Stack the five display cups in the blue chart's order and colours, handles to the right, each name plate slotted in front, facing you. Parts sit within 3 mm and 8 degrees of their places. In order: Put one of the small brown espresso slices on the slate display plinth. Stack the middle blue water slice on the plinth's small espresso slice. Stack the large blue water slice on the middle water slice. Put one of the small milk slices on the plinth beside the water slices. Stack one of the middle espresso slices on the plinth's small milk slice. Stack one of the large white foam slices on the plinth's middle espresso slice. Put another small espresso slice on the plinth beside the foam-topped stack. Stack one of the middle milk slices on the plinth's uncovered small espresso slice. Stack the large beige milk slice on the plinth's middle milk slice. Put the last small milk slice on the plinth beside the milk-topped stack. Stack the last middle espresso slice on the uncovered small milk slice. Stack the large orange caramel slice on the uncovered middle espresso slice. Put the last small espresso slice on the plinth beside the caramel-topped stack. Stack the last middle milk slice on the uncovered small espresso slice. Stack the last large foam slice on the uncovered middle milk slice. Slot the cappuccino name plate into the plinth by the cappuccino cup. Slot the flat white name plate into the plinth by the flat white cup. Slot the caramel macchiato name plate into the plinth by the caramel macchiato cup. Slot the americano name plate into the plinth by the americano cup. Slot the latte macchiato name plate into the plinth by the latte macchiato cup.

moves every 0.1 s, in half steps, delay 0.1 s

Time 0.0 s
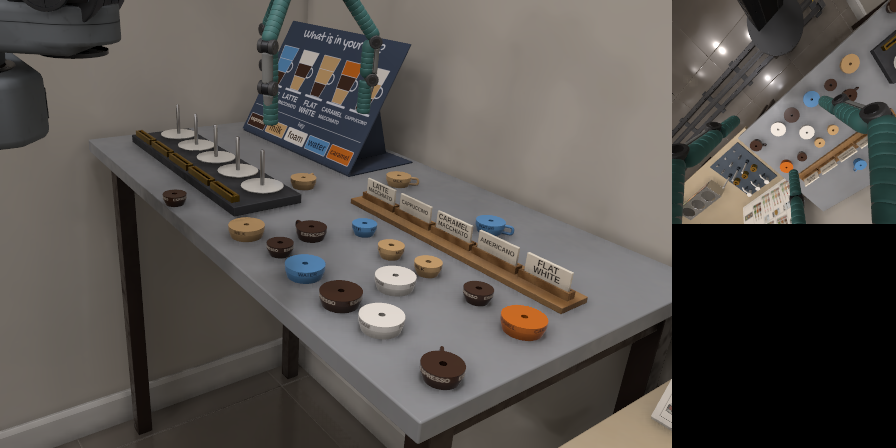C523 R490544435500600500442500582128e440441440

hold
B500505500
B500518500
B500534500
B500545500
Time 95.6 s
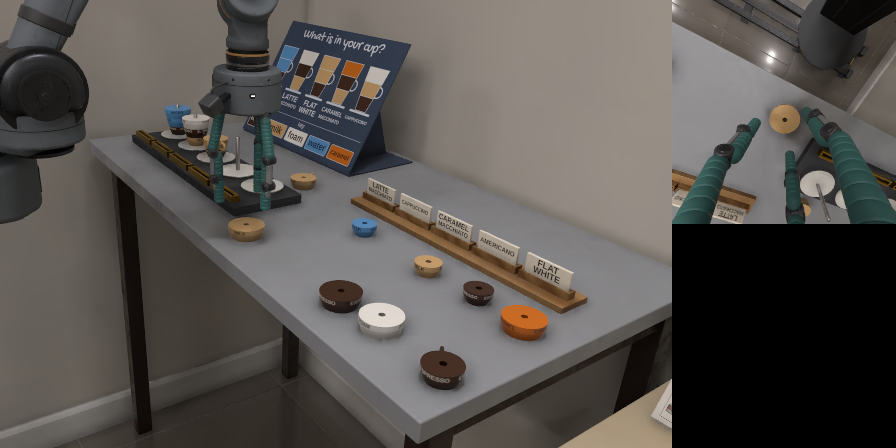C523 R468593492500600500403500475073e433478468

R500504500
hold
hold
hold
R497514501
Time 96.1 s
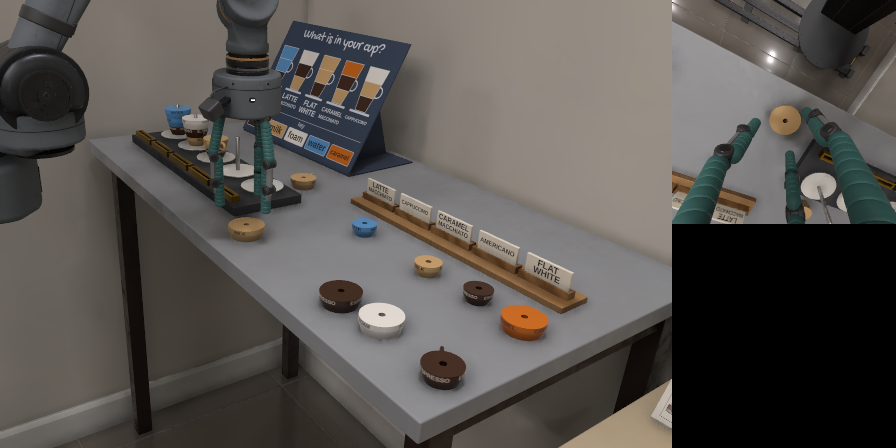C523 R469594492500600500403500475073e434479468

R497530501
R497548501
R498558499500500500460
R498546499500500500460
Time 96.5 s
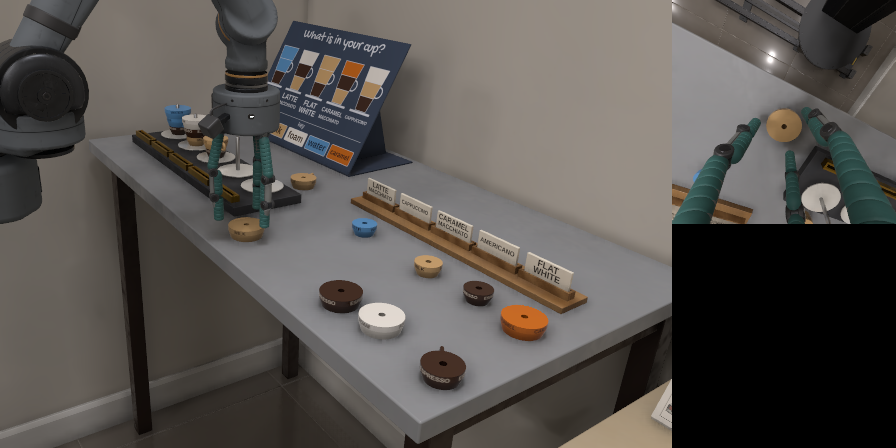C523 R468602492500600500403500475073e437481471

R500526500501500498460
R500510500501500498460
R500502500500500500460
R500500500500500500490
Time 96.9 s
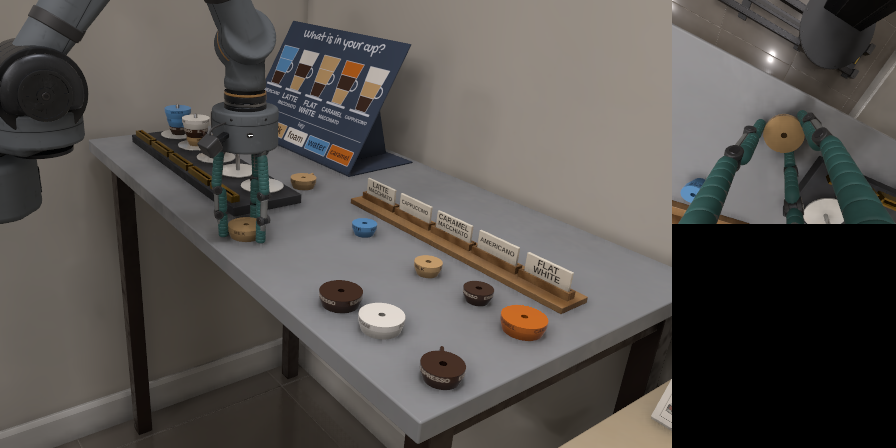C523 R468607492500600500403500475058e441484474

R500500500500500500490
R500500500500500500490e498504495
hold
hold
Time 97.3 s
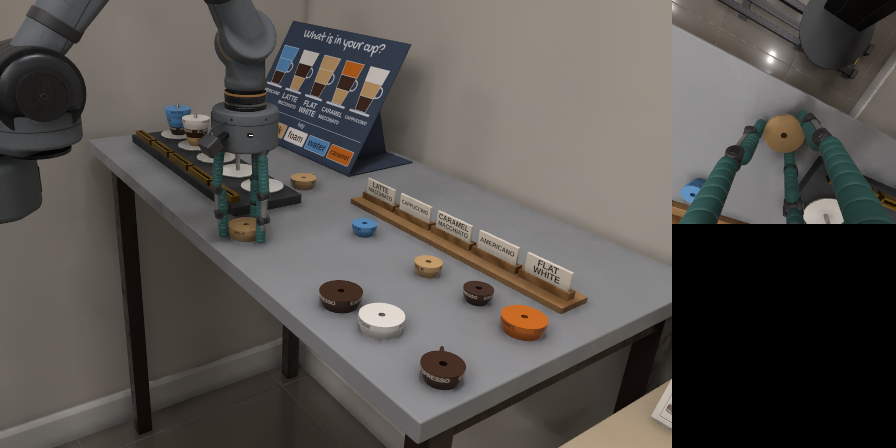C523 R468607492500600500403500475057e441484473

hold
R500484500
R500466500
R499438506
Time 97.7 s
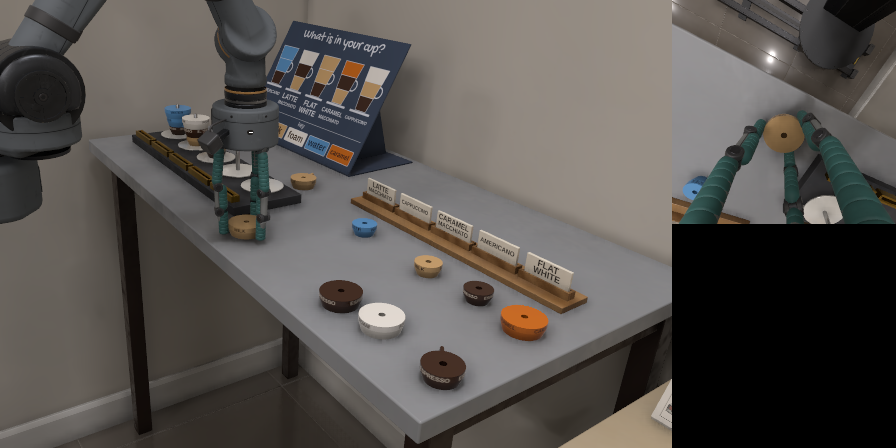C523 R468604492500600500403500475057e440484472

R495418515
R489412535
R482418554
R477432573
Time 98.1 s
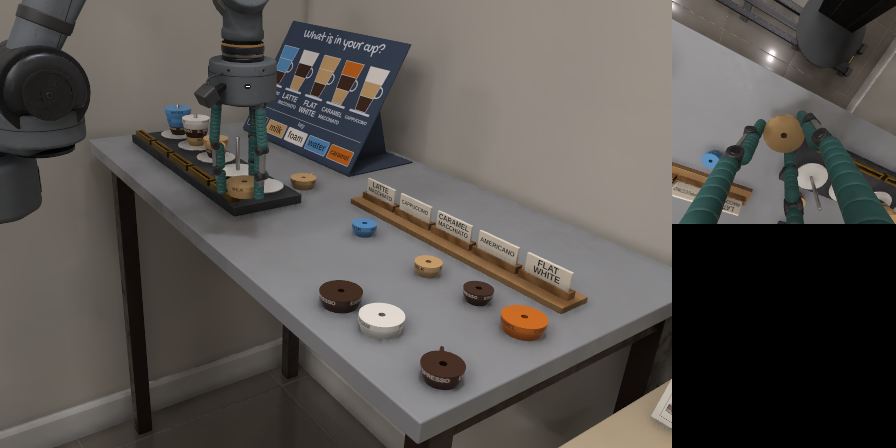C523 R466587497501600500403501475057e431477468

R474450588
R472466596
R470476599
R469484598
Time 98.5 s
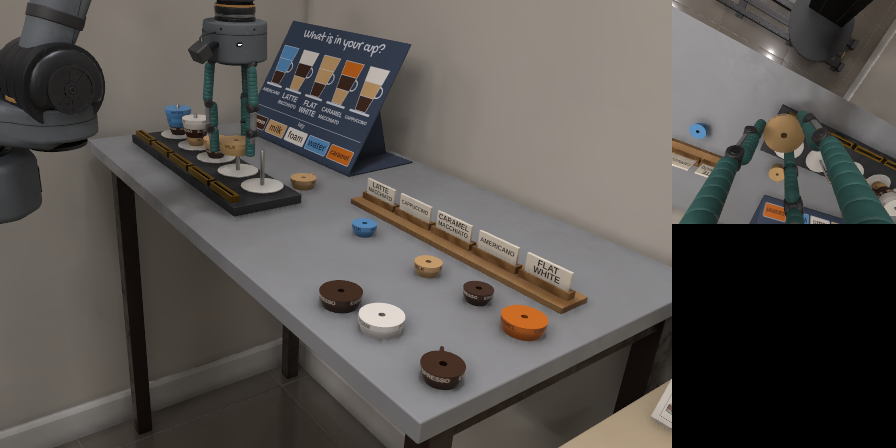C523 R461577516500600500403500475057e426476476

R469490598
R470496599
R470500599
R469502601
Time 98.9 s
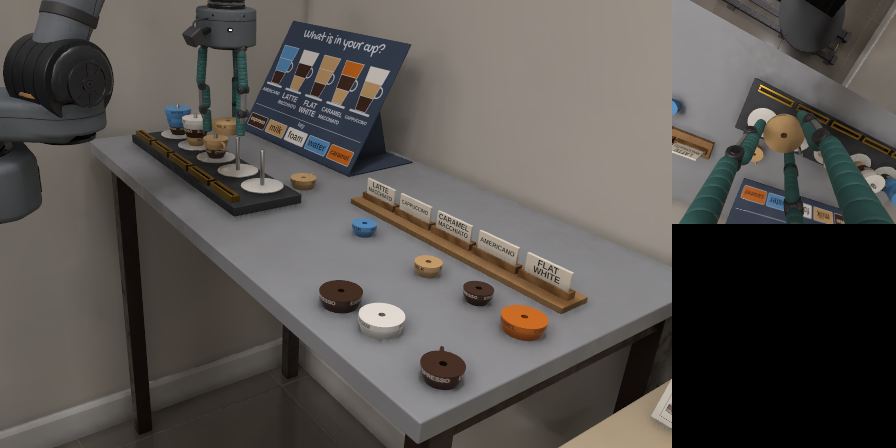C523 R454575538500600499403500476057e426478490

R470500599
R469502598
R469502597
R472504591
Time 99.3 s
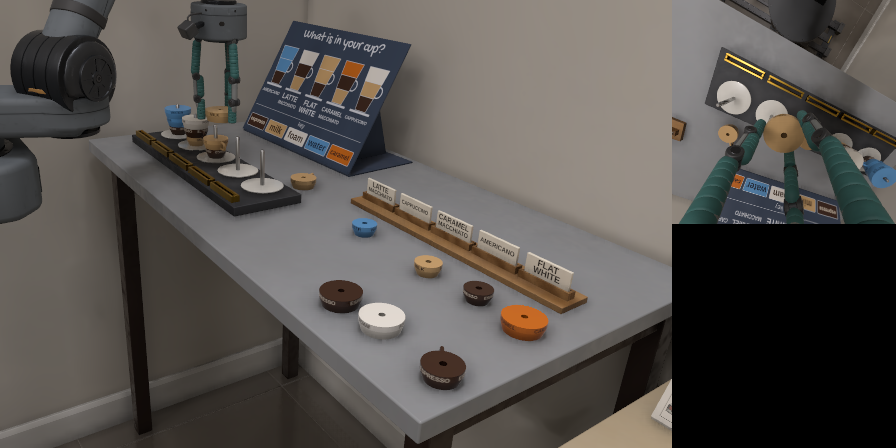C523 R447576560500600499403500476057e425482507

R475506581
R483510556
R492514534
R497516514
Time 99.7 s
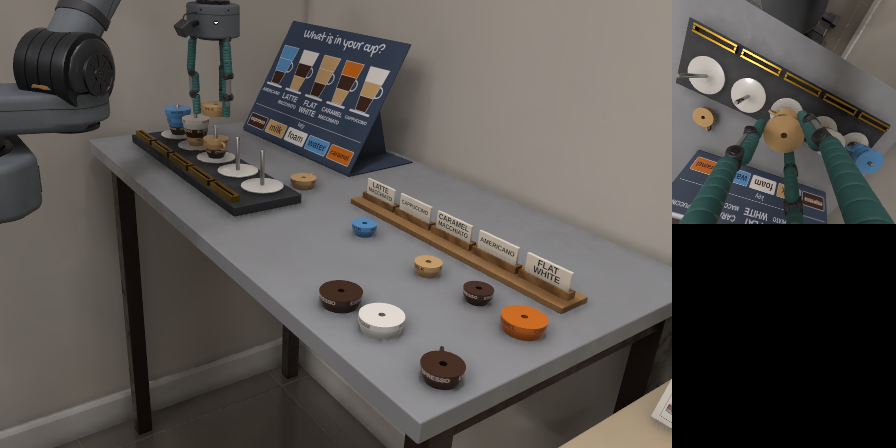C523 R443578575500600499403500475057e423488521

R499516502502500501500
R500510500
hold
hold
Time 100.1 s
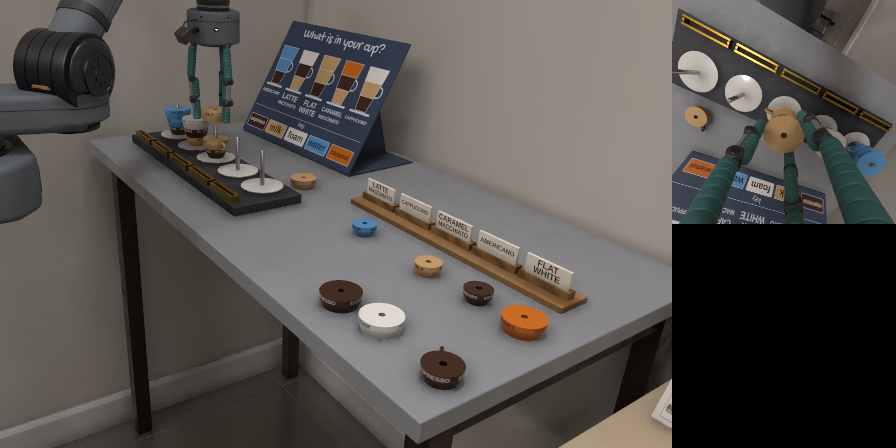C523 R443580576500600500403500476057e423489523

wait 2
R500506500
R500512500
R498516499e504510500
R500520500
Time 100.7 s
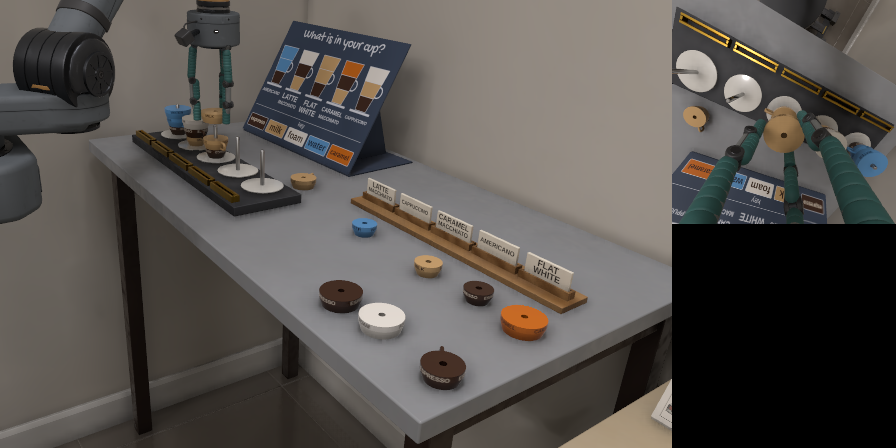C523 R443582576500600500403500475057e423490524

R500530500
R500538500
R500532500
R500518500500500500515
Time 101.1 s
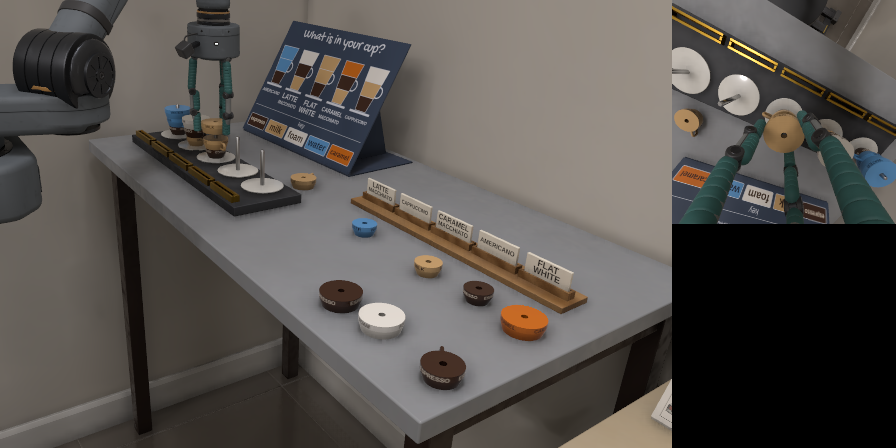C523 R443588576500600500403500475057e424492525

hold
R500502500
hold
hold
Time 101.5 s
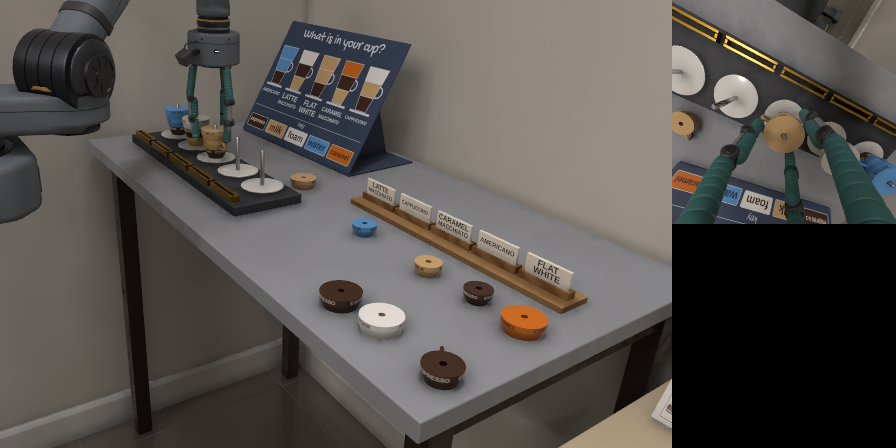C523 R443590576500600500403500475068e425493525

hold
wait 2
R500484500
R504466496500500500485
R523452476
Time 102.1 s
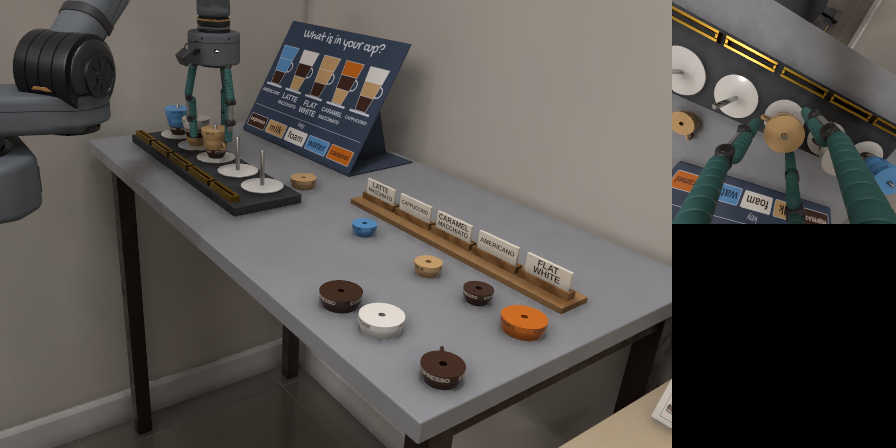C523 R443589576500600500403500475072e425493525

R546450454
R565464437
R574480428
R571492430
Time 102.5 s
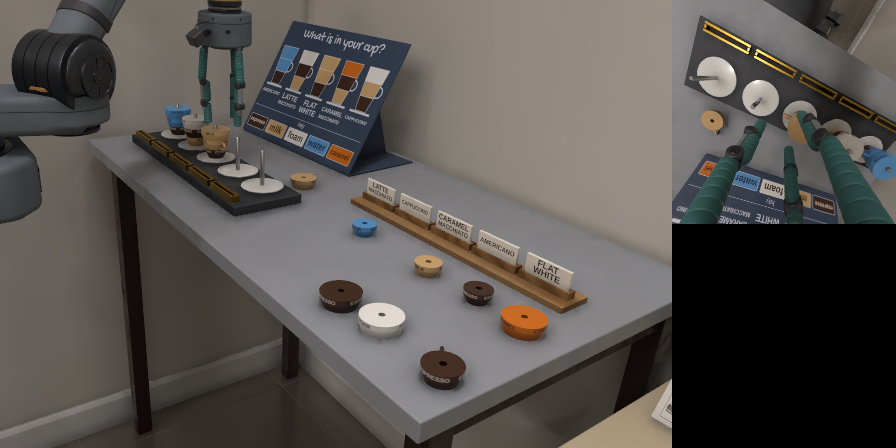C523 R451580567500600500403500475057e428488516

R560496438
R542498456
R527500473
R512500490
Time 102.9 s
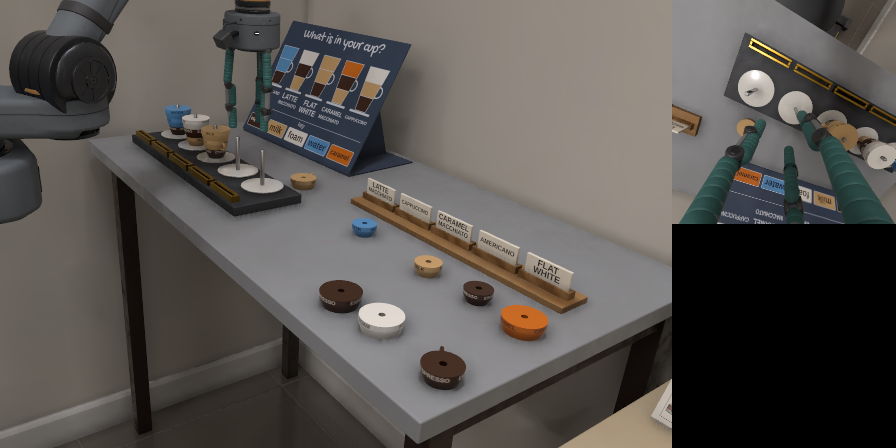C523 R464578554500600500403500475057e434486507

R504500497
hold
hold
B500497500
B500488500
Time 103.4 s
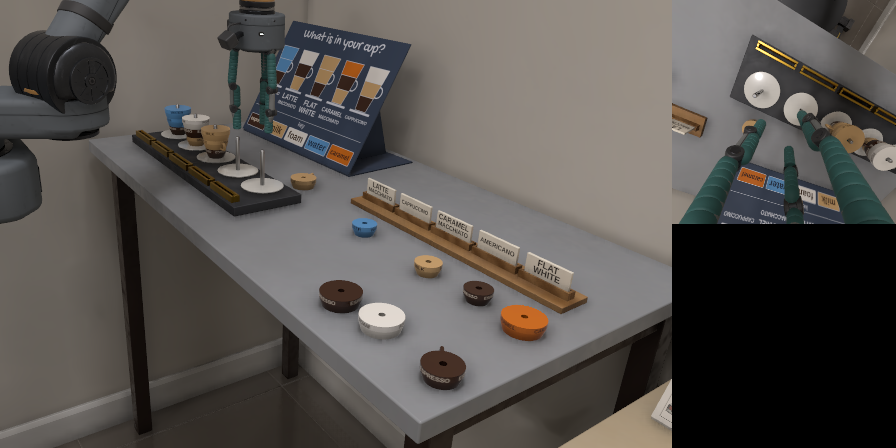C523 R466578553500600500403500475057e434486507

B500475500
B500462500
B500452500
B500445500
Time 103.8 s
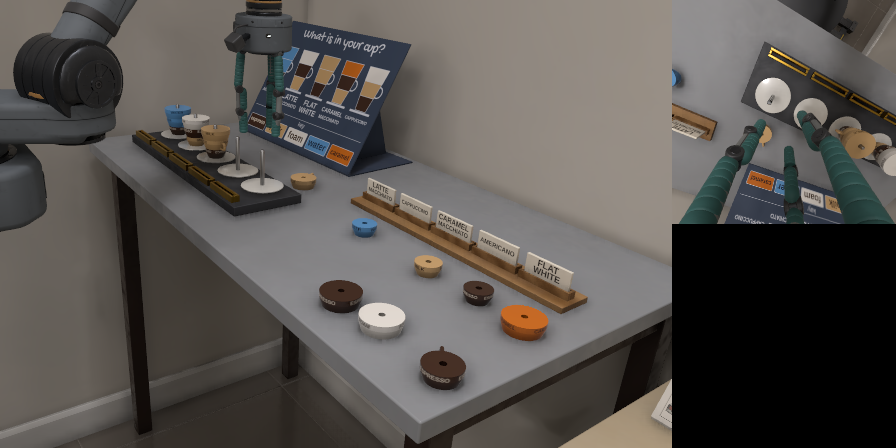C523 R471578545500600499403500475057e440486499

B500440500
B500438501
B500438501
B500441500
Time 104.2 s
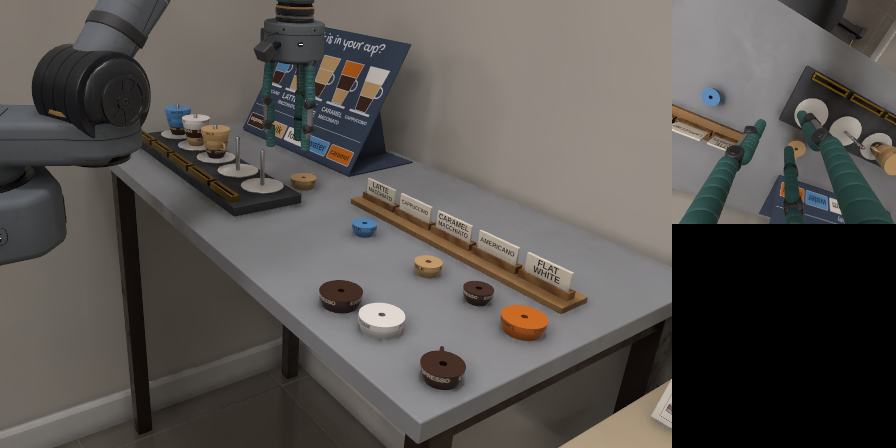C523 R486578524500600500403500475057e454486478

B500447500
B500455500
B500466500
B500478500
